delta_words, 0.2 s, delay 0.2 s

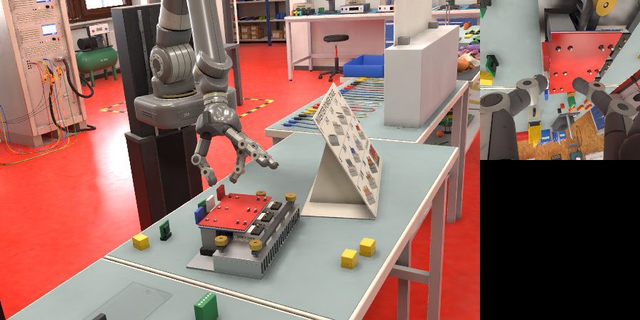R -81 458 1184, 2 88 -47, 92 -20 -33, 35, tips 0 -30 175, 30 124 157, 0 28 178, -30 125 157. Base. Camera 606, -3 34 94, 100 8 0

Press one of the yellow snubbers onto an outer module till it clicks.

R right 13 up 10 near 11 tipaway 1 tipleft 1 open 1t500500500i500500500m500500500r500499500 B500500500
